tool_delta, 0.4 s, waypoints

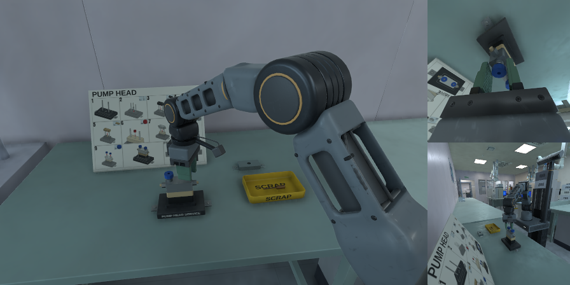R -84 415 568, -1 100 0, -26 0 -97, 30. Base. Camera 544, -1 49 87, 100 2 0

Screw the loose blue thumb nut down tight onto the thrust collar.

R500500500500500396500 B500500500
